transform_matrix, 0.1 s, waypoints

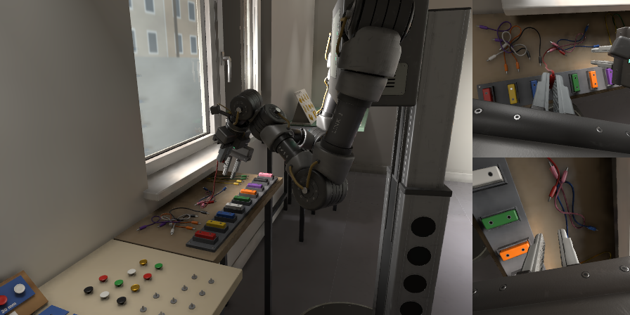R 480 -135 843, 32 5 -95, 93 -22 30, 22. L 460 33 955, 45 -32 -83, -53 -85 5, 8. Base. Camera 205 998 1235, 20 -94 -27, -98 -21 -2
right matrix: 0.194 0.927 0.321 0.480 0.973 -0.223 0.054 -0.135 0.122 0.301 -0.946 0.843; gripper: 0.022
left matrix: 0.724 -0.527 0.445 0.460 -0.419 -0.848 -0.324 0.033 0.548 0.048 -0.835 0.955; gripper: 0.008
base: 0.000 0.000 0.000

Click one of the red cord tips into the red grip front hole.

right matrix: -0.035 0.951 0.308 0.481 0.997 0.012 0.076 -0.127 0.069 0.310 -0.948 0.843
left matrix: 0.735 -0.509 0.447 0.418 -0.406 -0.859 -0.311 0.036 0.542 0.047 -0.839 0.957; gripper: 0.000
